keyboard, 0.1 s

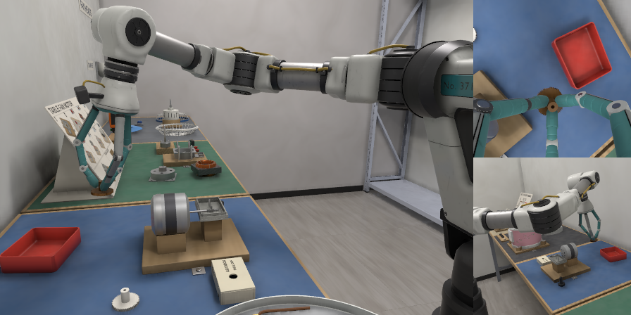R -260 212 635, -24 97 -3, -58 -12 81, 8, tips 0 -11 199, 10 5 199, -8 5 200. Camera 357, 0 24 97, 100 0 0

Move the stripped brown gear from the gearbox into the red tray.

> a21 f10 s6 x8
